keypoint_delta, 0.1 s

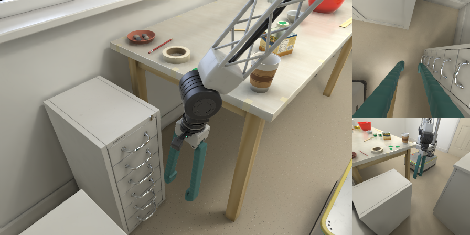R 9 760 547, -11 99 9, -74 -14 66, 70. Camera 1248, -1 64 77, 100 1 0

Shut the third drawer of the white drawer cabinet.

done
